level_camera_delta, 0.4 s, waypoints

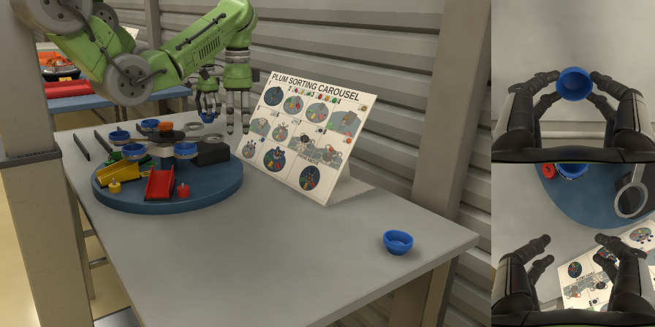R -21 290 953, 0 100 0, -4 0 100, 66, tips 19 -41 147, 18 41 147, -18 41 146, -18 -41 146. L -143 411 1472, 0 100 0, -53 0 85, 43, tips 19 32 146, 18 -27 146, -18 -25 145, -18 29 146. Base. Camera 489, 0 39 92, 100 0 0

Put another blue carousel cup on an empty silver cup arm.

R500500500500500500499t500500500i500500500m500500500r500499500 L515441355500471500485t500493499i500514496m500512497r500485496 B500500500
